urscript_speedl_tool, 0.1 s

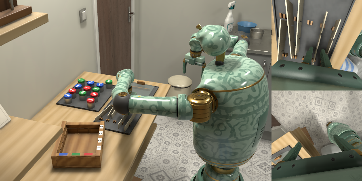R 355 830 1721, 0 100 0, 81 0 -59, 110. L -48 921 1436, 0 100 0, 94 0 -34, 26. Base. Camera 1820, 0 48 88, 100 -1 0

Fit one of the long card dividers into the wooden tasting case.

speedl(in_tool([0.000, 0.000, 0.000, 0.00, 0.00, 0.00]), a=5) # right
rq_move(0) # right
speedl(in_tool([0.004, 0.011, 0.035, 0.00, 0.00, 0.00]), a=5) # left
rq_move(194) # left
set_base([0.000, 0.000, 0.00])
